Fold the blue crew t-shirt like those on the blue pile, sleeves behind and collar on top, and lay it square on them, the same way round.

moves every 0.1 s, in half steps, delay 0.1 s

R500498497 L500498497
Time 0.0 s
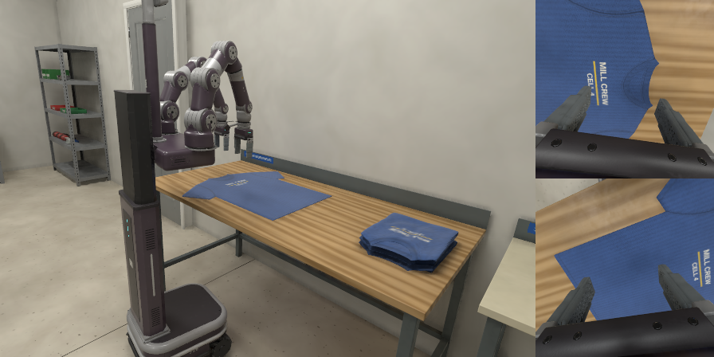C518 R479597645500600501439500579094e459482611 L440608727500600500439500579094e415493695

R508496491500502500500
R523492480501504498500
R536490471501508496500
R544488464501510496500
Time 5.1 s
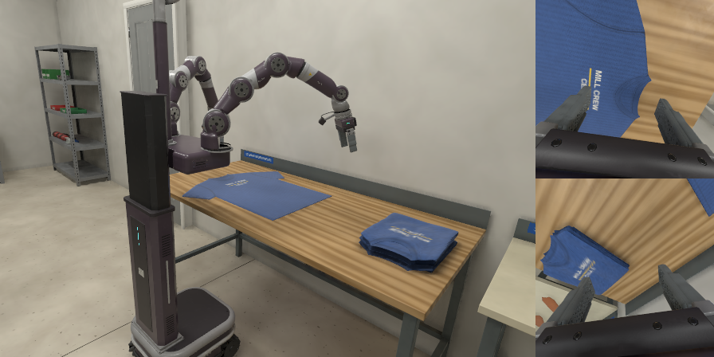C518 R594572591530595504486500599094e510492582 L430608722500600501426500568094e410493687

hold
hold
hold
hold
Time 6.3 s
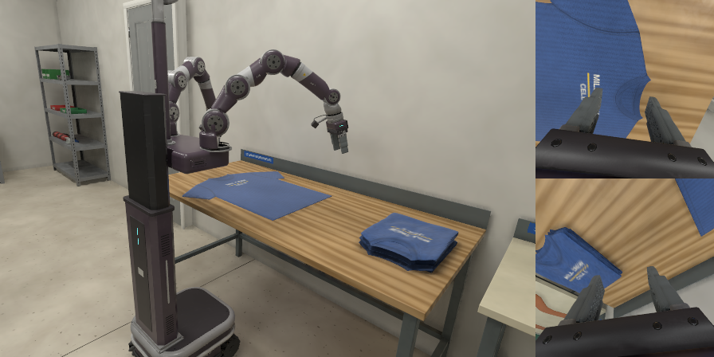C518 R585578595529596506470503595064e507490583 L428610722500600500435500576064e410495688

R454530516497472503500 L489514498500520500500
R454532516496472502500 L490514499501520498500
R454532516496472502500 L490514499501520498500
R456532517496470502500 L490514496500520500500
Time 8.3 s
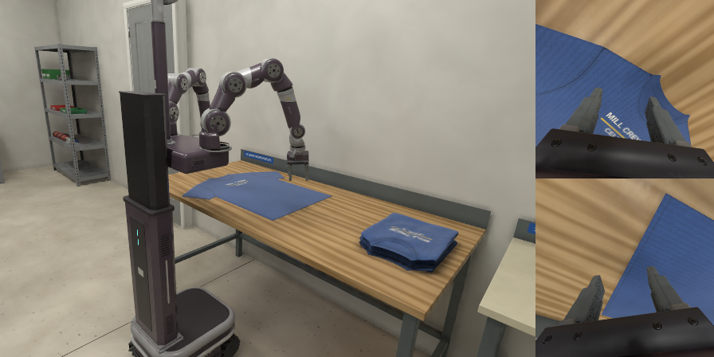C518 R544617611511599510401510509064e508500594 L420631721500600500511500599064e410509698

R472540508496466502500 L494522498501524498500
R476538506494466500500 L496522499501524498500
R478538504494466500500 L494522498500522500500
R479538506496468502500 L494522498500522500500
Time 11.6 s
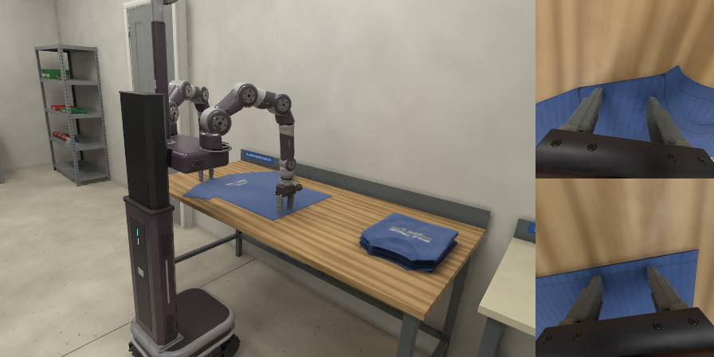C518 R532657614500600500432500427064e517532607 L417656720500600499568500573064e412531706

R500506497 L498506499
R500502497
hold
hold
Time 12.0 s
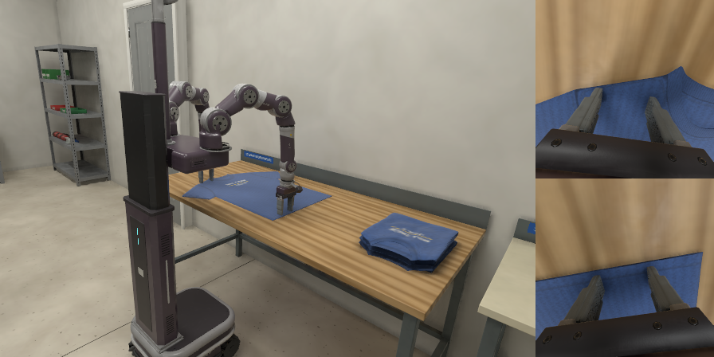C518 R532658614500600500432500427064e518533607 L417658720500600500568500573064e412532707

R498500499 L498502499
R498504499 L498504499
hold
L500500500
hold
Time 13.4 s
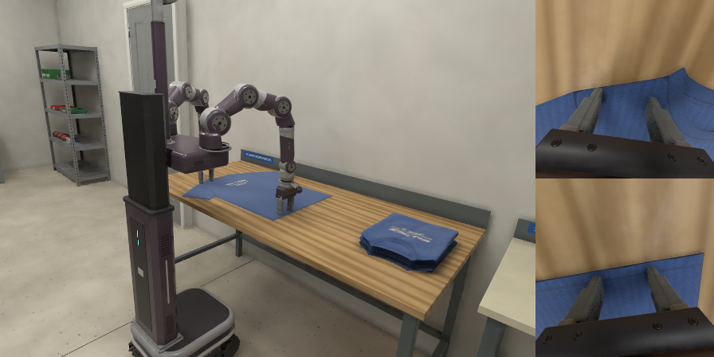C518 R532659614501600500432500427064e518534607 L417659720500600500568500573064e412533707

R498506499500500500490 L498506499500500500490
R498506499500500500490 L498506499500500500490
R497506497499500502497 L500506497499500502495
hold
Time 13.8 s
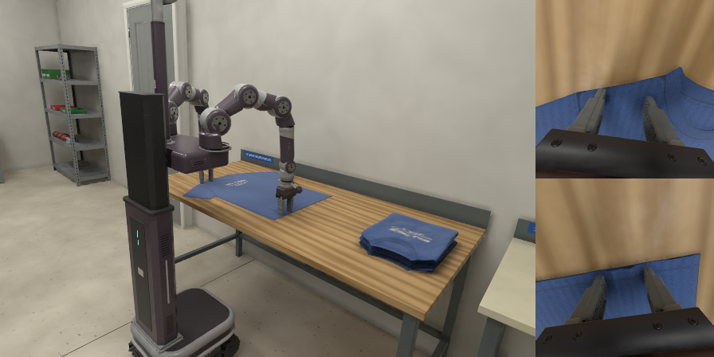C518 R533659614501600500432501427052e518534607 L418659721501600500568499573051e412533707

hold
hold
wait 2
R497506497500500500490 L498506496499500502490
R497506497500500500490
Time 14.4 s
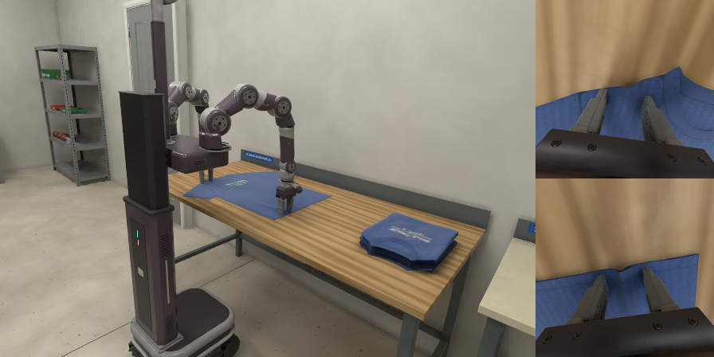C518 R533659614501600500432501427052e518534607 L418659721500600500568499573046e412533707

R497506497500500503490 L498506496499500502497
hold
R497506497500500500497 L497506495
hold
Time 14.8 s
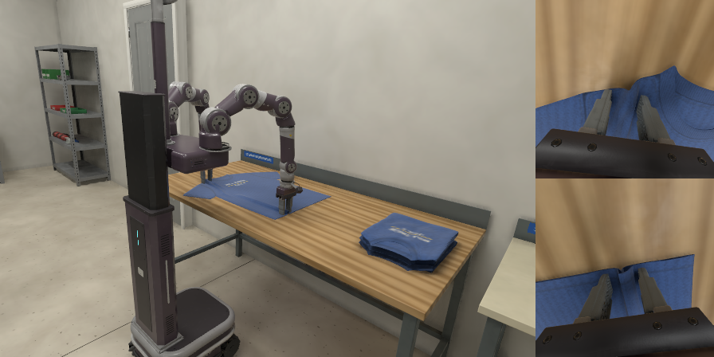C518 R533659614500600500432500427037e518534607 L418659721500600500568500573039e412533707

hold
hold
R497506497499500502490 L497506495498500499490
hold
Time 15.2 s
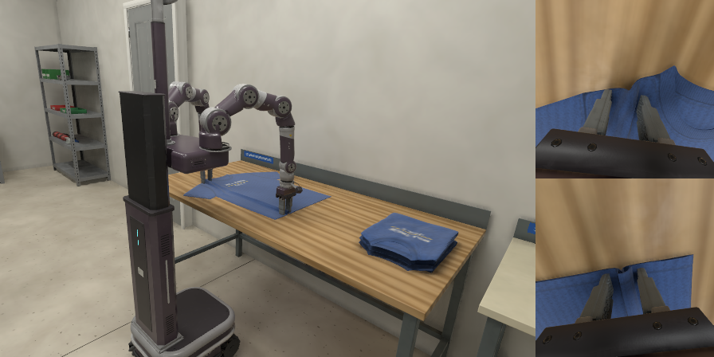C518 R533659614501600500432501427028e518534607 L418659721500600501568499573039e412533707

R498506499500500500497 L497506495499500502500
L497506497499500502497
hold
hold
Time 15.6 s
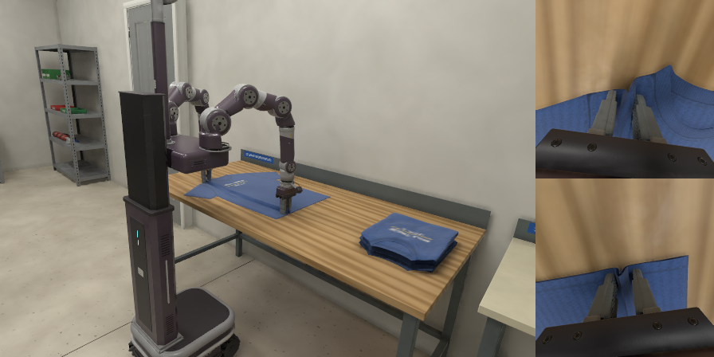C518 R533659614501600500432501427025e518534607 L418659721501600500568499573026e412533707

hold
hold
R497506497499500502490 L498506496499500502490
hold
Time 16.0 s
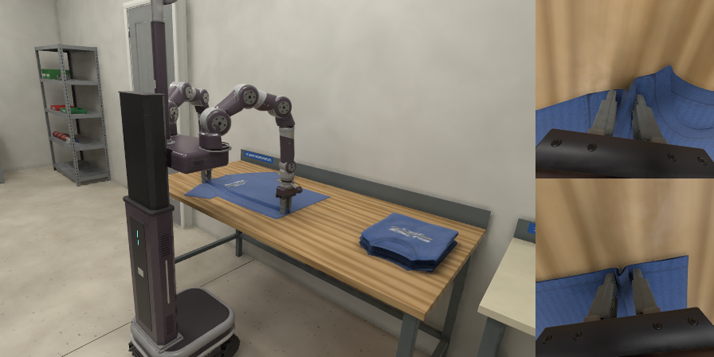C518 R533659614501600500432500427023e518534607 L418659721501600500568499573017e412533707

L498506496499500502497
R497506497502500501497
hold
R497506497500500500500
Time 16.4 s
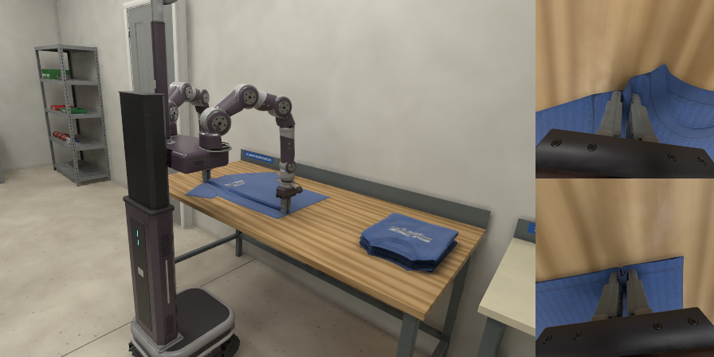C518 R533659614500600500432500427013e518534607 L418659721500600500568500573014e412533707

hold
hold
R496506499499500502493 L497506495500500500493
R496506499499500502493 L497506495500500500493
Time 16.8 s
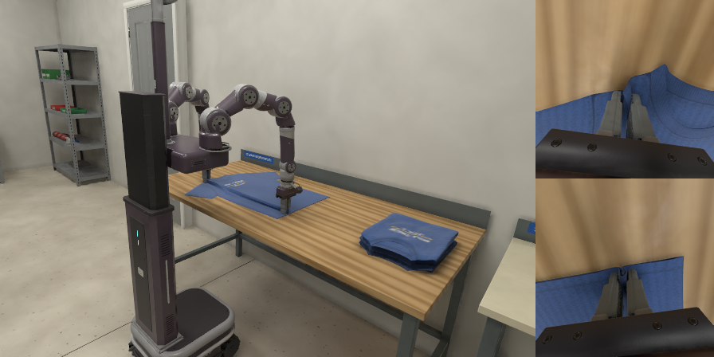C518 R533659614501600500432500427006e518534607 L418659721500600500568500573006e412533707

hold
L497506497
R497506497
R497506497500500500490
hold
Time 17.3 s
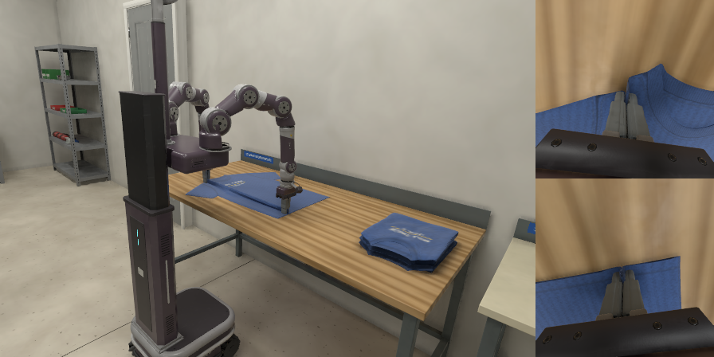C518 R533659614500600500432500427006e518534607 L418659721500600500568499573006e412533707

hold
hold
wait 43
R500494503 L500494500
R503484505501500498500 L505484504500500500500
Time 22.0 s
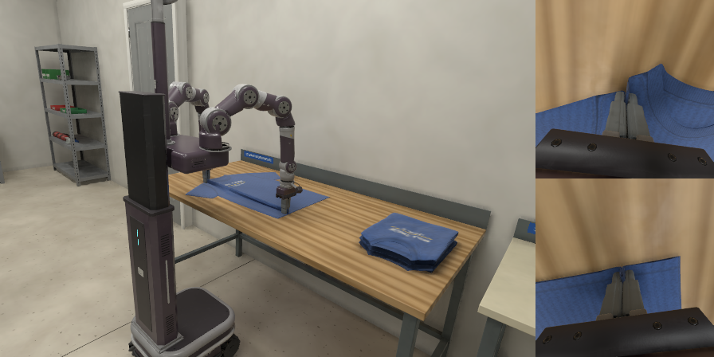C518 R533659614501600500432500427005e518533607 L418659721500600500568500573006e412533707

R508478509 L509476511503500500500
R511474509503500497500 L511472512504500498495
R514470512503500497500 L511470512504500498500
R515468516503500497500 L515468516504500498500
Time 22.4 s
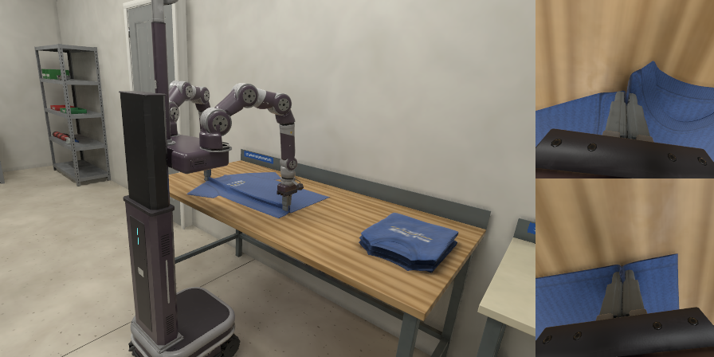C518 R535654616502600501432502427005e517529608 L420654723501600502568498573004e413528706

R517466520501500496500 L515466519504500498500
R517464520502500494500 L517462520505500497500
R520458520504500495500 L518460521505500497500
R521456521504500495500 L520456523505500497500
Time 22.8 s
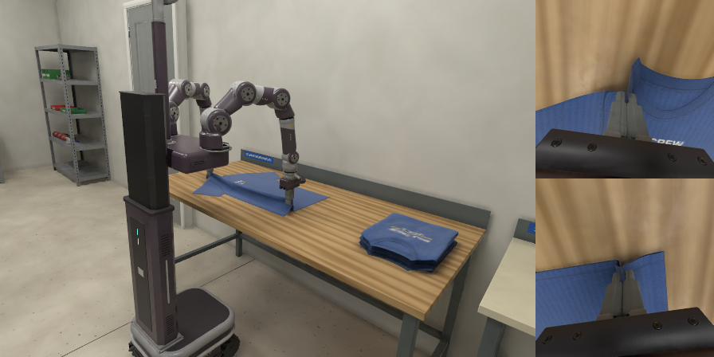C518 R538647621506600502432506427005e515523608 L423647727503600506568494573004e413522704

R523456523502500494500 L521454524505500497500
R524454524504500493500 L523454525505500497500
R523452525504500495500 L523452525505500497500
R524450527504500495500 L524450527505500497500
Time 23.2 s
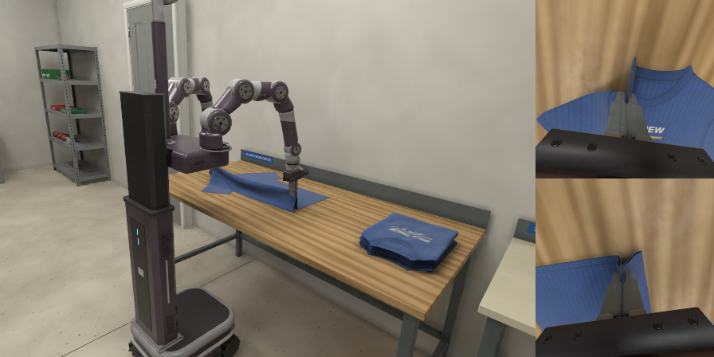C518 R543637626510599505432510427005e512516609 L428638732505599509568490573004e414516701

R526450528504500493500 L524450527507500495500
R526450525504500493500 L524450527507500495500
R526448525505500494500 L524448527507500495500
R524448527505500494500 L524448527507500495500
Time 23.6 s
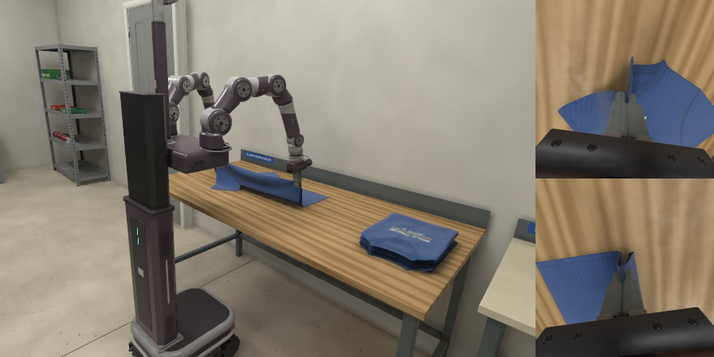C518 R549627631514599508433515427005e509510609 L433628738507599514567485572004e414509698

R524450527505500494500 L524450527507500495500
R524452527504500495500 L523450528505500497500
R524452524504500495500 L522450527505500497500
R524452524504500493500 L521452524505500497500
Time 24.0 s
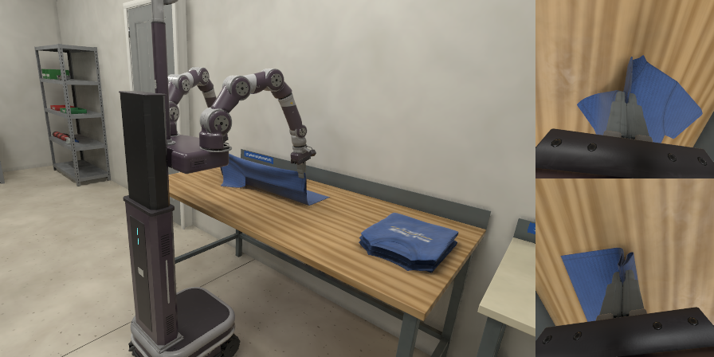C518 R554617637517598511434520428005e507505608 L439617744510598518567480572004e414504696

R523454523504500493500 L523454523507500495500
R523456523505500494500 L521454524507500495500
R521456521504500495500 L518456521505500497500
R520458520504500495500 L517460520505500497500
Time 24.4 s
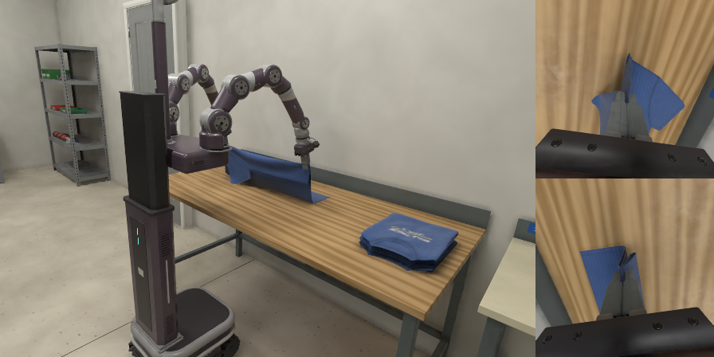C518 R559608642522597514435525429005e505502608 L443608749512597522566476571004e414501694

R518462519504500495500 L517464520505500497500
R515466516 L515466519505500497500
R514470515501500496500 L514470515
R512474513501500496500 L511472512504500498500
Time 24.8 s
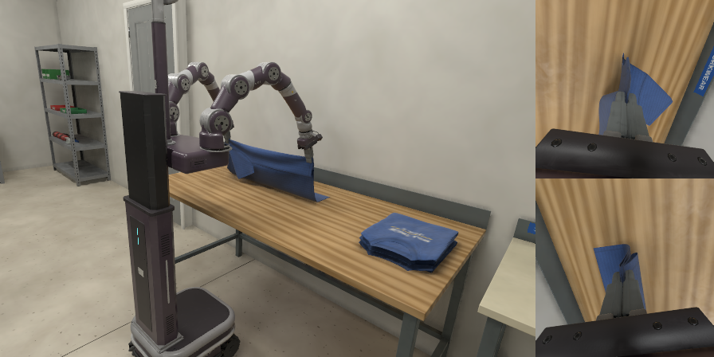C518 R563600646524596515435528429005e504500608 L447601753514596525566472570004e414499692

R509478511503500497500 L508478509504500498500
R508482507503500497500 L506482508
R503488503 L505488504501500498500
R500494500
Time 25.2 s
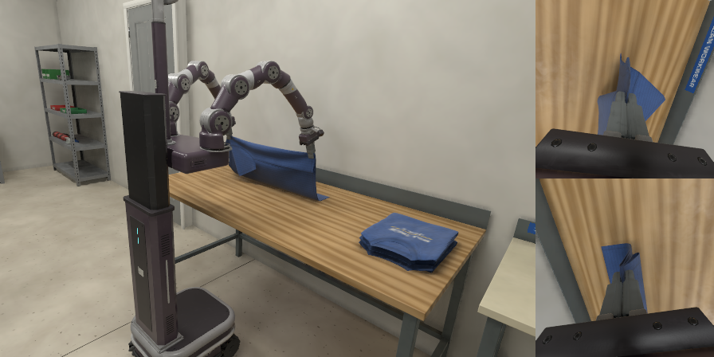C518 R565596649526595517436530429005e504499609 L449597756515595526566471569004e414498692

hold
hold
hold
hold
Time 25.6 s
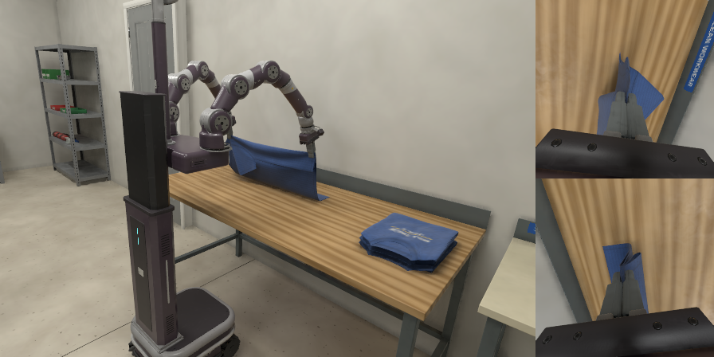C518 R565596649526595517436530429005e504499609 L449597756515595526566470569004e414498692

hold
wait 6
R495502493 L494502495
R491508489501500498500 L488508489501500498500
R486512485 L486512485
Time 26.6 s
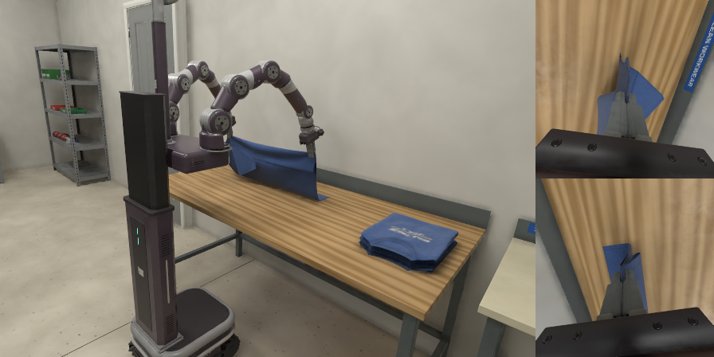C518 R564597648526595517436530429005e503499608 L449597755515595527566470569004e414498692

R485514484 L485514484503500500500
R485516481500500497500 L485516484503500500500
R486516483 L483516483
R482518481 L483516483503500500500
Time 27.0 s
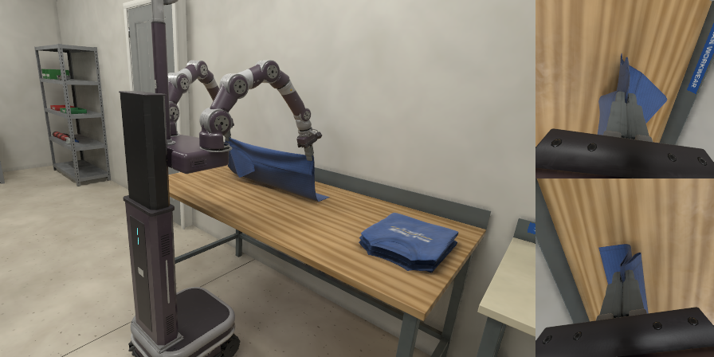C518 R562600645528595517436531430005e503498607 L446601752516595528566469569004e413498691

R482518481501500498500 L482518481503500500500
R482518479 L480520480
R482520479501500496500 L479520479503500500500
R480520477 L479520479504500498500
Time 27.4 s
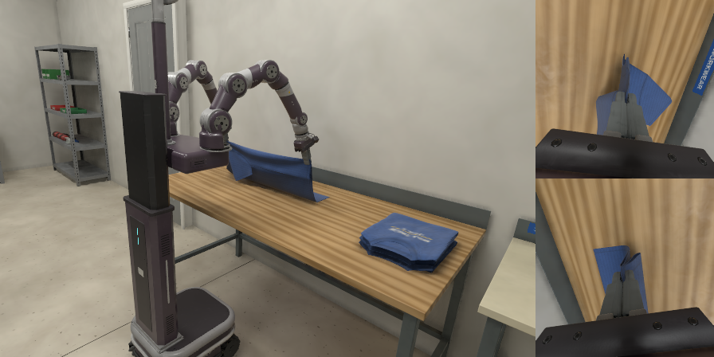C518 R558604642529594518437532430005e502498606 L443605749516594529566468568004e412498691

R479522476 L479522479
R479522476501500498500 L479524479
R479524476501500496500 L479524476503500500500
R479524476 L477524475
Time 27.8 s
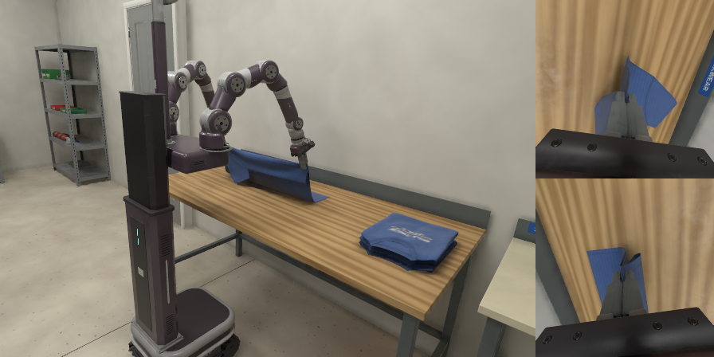C518 R554609637530593518437534430005e502499605 L439610744516594531565467568004e411499691

R477524475 L476524476504500498500
R476526473501500498500 L476526476
R477526472501500496500 L476526476504500498500
R477526472 L473528473
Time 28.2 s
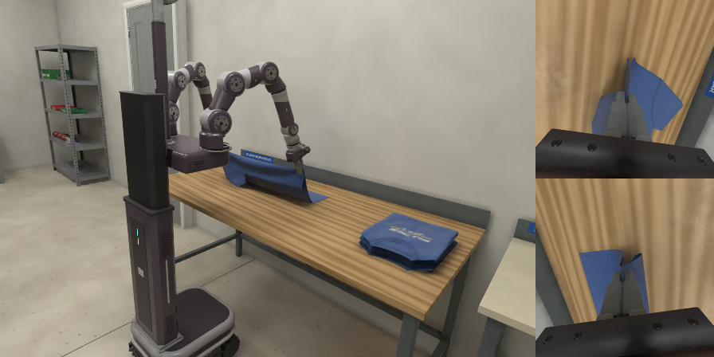C518 R549615632532593519438536430005e502501604 L434616739516593533565465567004e410501690

R477526472500500497500 L473528473503500497500
R477526472500500497500 L474526475504500498500
R477528472501500496500 L476528473
R477528472501502496500 L474526475503500500500
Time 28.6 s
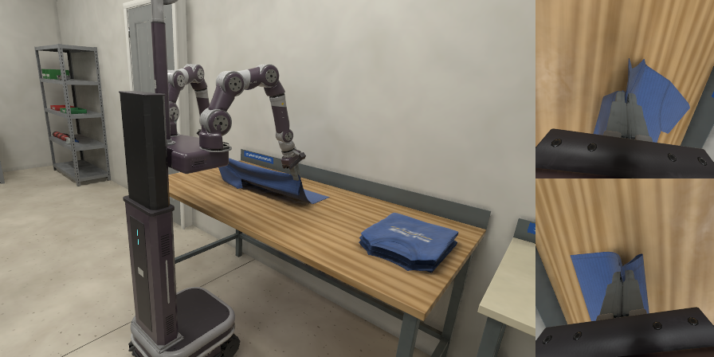C518 R545621627534592519439537430005e503504603 L429622734517592535565462566004e409504690

R476526473 L474528472503498500500
R479522476498500496500 L477524477
R482518479e511514502 L477520480504500501500
R483518480500500497500 L479518484504500501500
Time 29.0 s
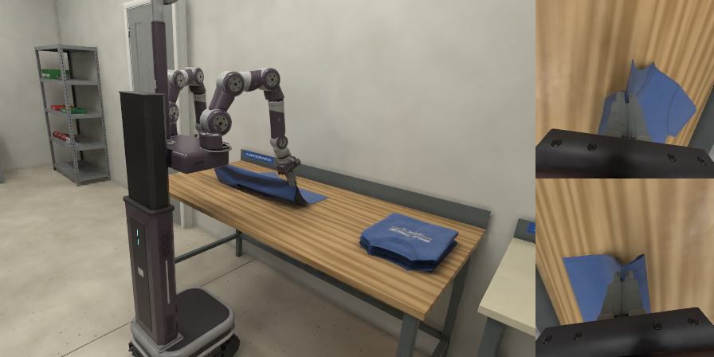C518 R540627622536591519439538430004e504507603 L425627729517591537564461566004e408507692

R482520479501500496500 L480520480
R479526476 L479526476503500500500
R476526473501502496500 L476526473506500500500
R476526473501502496500 L476526473
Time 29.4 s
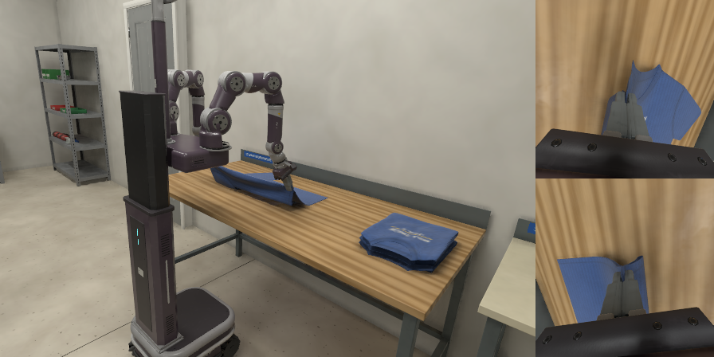C518 R537632618538591519440540430004e507511602 L421632725517591539565460565004e407512693

R476528473 L476526473504500501500
R476528473498500496500 L477528475504500501500
R477526475 L476528476504498501500
R477524475498500496500 L476526476
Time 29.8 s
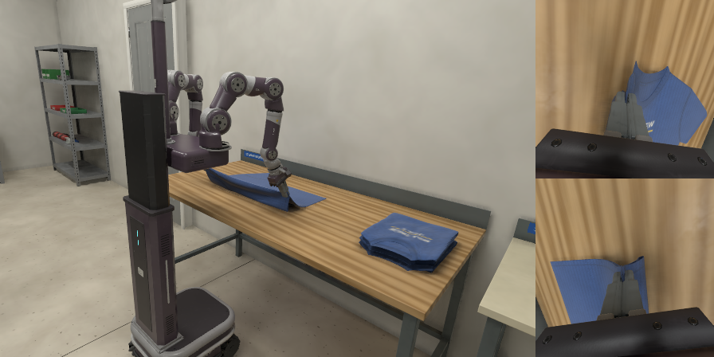C518 R532638613540590519441541431004e508518601 L416638720516590541565459564004e406518695

R479524476500502494500 L476524476504500501500
R479524476 L479524476506500500500
R479524476500500497500 L479522479
R479522476500500497500 L477522477504498501500
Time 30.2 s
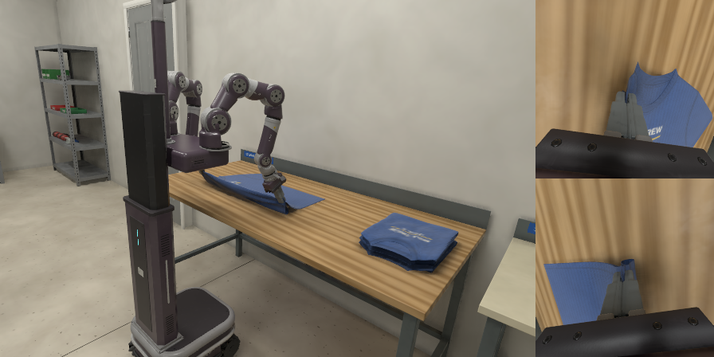C518 R528643608543589518441542431004e510524600 L412644715516589543565457563004e405524697

R480522477498500496500 L480522477
R480520480498500496500 L482522479
R480520480498502496500 L480522480504500501500
R480520480 L480520480
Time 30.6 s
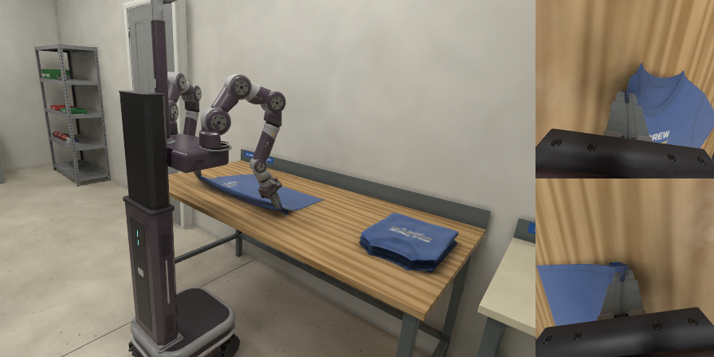C518 R523648604544588517442543430004e511531599 L408649711515588545564457563004e403531697

R483518480500500497500 L482518481
R485516481500500497500 L485516484503498503500
R486516483498500496500 L485516484
R486516485 L485514484
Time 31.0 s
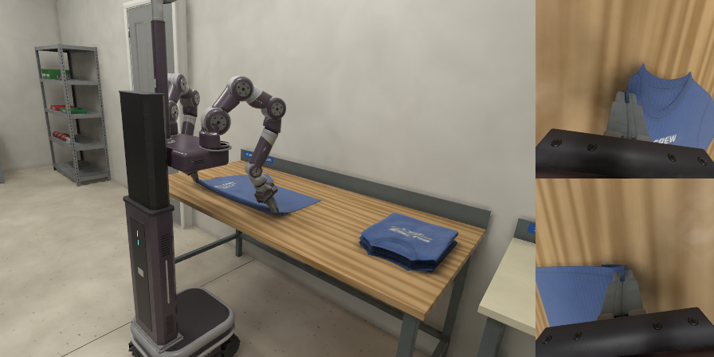C518 R520652600546587517443543431004e512536597 L404653707513587547565457563004e402536698

R488514487500502497500 L486514485503500500500
R488510487500502497500 L488512487
R491506489 L491506492e481496446
L495502496502500501500
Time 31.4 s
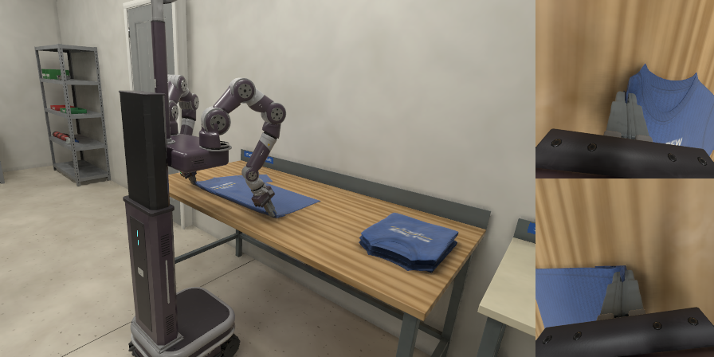C518 R518655597548587516443544431004e512541595 L402656705513587548565456562004e399539694

hold
hold
hold
hold
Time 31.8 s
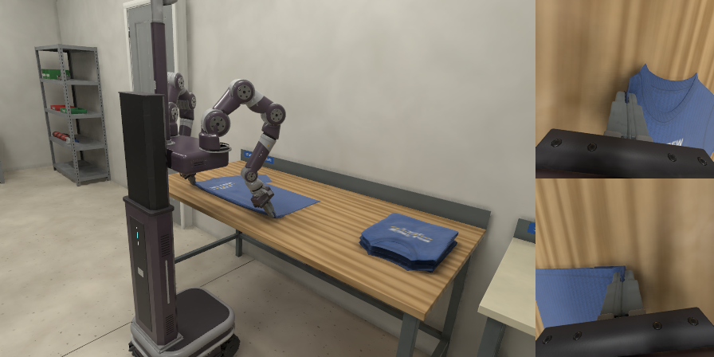C518 R518655597548587516443544431004e512540595 L402656704513587548565456562004e398538691

hold
L497500500
hold
hold
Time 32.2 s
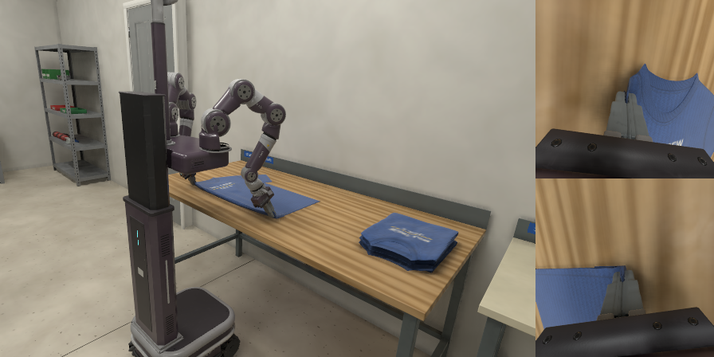C518 R518655597548587516443544431004e512540595 L402656705513587548565456562004e398539691

hold
R498496499500500500522 L498496499500500500523
R498494499 L498492499
R497492497 L497492497
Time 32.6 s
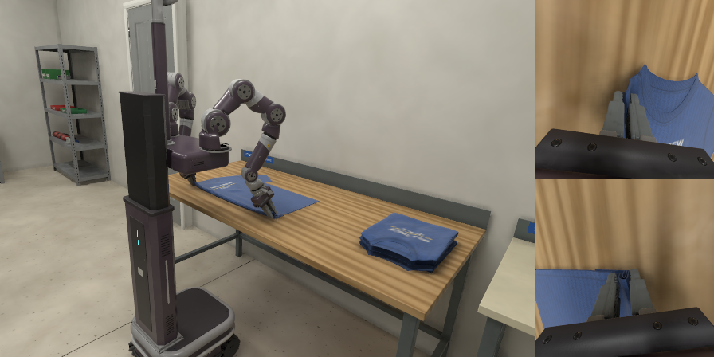C518 R518655597547587516443544431026e512540595 L402655705513587548565456562027e398538691

R495492496 L495494496
R494490492499500502500 L492490493499500502500
R491486489497500503500 L491484489496500502500
R488478487496500505500 L486478485495500503500
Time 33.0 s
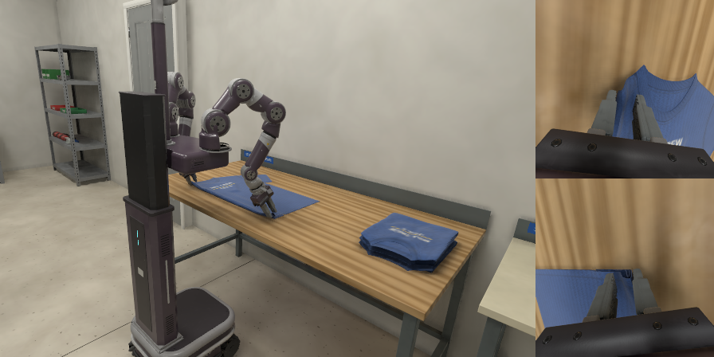C518 R516653596546587515443542430026e512538594 L400653703512588547565458563027e397535691

R485470484496500507500 L485472484493498505500
R483464483495500512500 L485464484490498505500
R486460485494500513500 L488458487486500504500
R494458492494500516500 L491456492483500504500
